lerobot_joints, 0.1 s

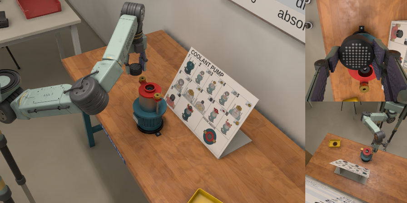R joints 45 109 -72 91 -69 107 -46, 721 34 1031, -1 1 -100, 99 13 -1, 54. Torso joints 613. Base. Camera 393 -960 1809, 28 68 -68, 93 -38 0
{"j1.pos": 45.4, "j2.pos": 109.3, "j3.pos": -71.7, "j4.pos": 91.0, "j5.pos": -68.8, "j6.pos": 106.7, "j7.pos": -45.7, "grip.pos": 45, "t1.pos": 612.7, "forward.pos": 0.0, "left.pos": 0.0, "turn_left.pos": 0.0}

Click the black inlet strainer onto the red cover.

{"j1.pos": 47.8, "j2.pos": 110.3, "j3.pos": -72.8, "j4.pos": 85.6, "j5.pos": -69.8, "j6.pos": 107.6, "j7.pos": -53.5, "grip.pos": 36, "t1.pos": 612.1, "forward.pos": 0.0, "left.pos": 0.0, "turn_left.pos": 0.0}
